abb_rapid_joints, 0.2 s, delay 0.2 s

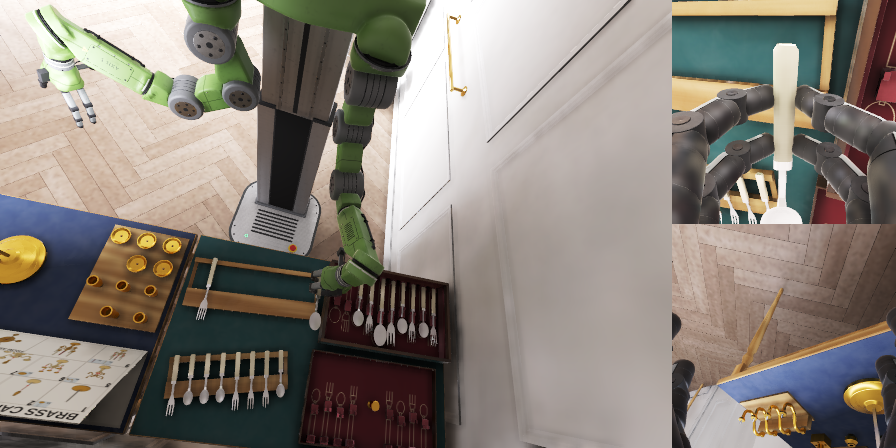R joints 76 -21 74 75 125 142 -13, 188 -620 260, 8 -30 -95, 49 84 -23, 126, tips 18 -74 147, 18 74 147, -18 74 147, -18 -74 147. L joints 15 -1 41 75 128 159 18, 494 240 146, 2 -28 -96, -9 96 -28, 8, tips 19 12 146, 18 -12 146, -18 -12 146, -18 12 146. Torso joints 743. Base. Camera 767 127 1100, -46 11 -88, -20 95 22
T_ROB_R: MoveAbsJ [76.0,-21.5,74.5,75.0,124.9,142.0,-12.8], vmax, fine, tool0;
T_ROB_R: g_MoveTo 126.1;
T_ROB_R: Set_thumb [18.4,-73.8,146.7];
T_ROB_R: Set_index [18.4,73.7,146.7];
T_ROB_R: Set_middle [-18.4,73.7,146.7];
T_ROB_R: Set_ring [-18.4,-73.7,146.7];
T_ROB_L: MoveAbsJ [15.5,-1.4,40.9,75.0,128.5,158.6,18.4], vmax, fine, tool0;
T_ROB_L: g_MoveTo 8.3;
T_ROB_L: Set_thumb [18.6,12.1,145.9];
T_ROB_L: Set_index [18.4,-12.2,145.9];
T_ROB_L: Set_middle [-18.4,-12.0,145.8];
T_ROB_L: Set_ring [-18.4,12.0,145.6];
Set_torso [743.0];
Set_base [0.0,0.0,0.0];

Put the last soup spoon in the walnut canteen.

T_ROB_R: MoveAbsJ [76.0,-21.5,74.4,75.0,124.9,142.0,-12.8], vmax, fine, tool0;
T_ROB_L: MoveAbsJ [28.0,-0.2,33.3,73.5,136.9,149.9,11.6], vmax, fine, tool0;
T_ROB_L: g_MoveTo 0.0;
T_ROB_L: Set_thumb [18.6,1.1,141.4];
T_ROB_L: Set_index [18.4,3.7,138.6];
T_ROB_L: Set_middle [-18.4,3.9,138.6];
T_ROB_L: Set_ring [-18.4,-3.2,139.2];
Set_base [-0.1,0.1,0.0];
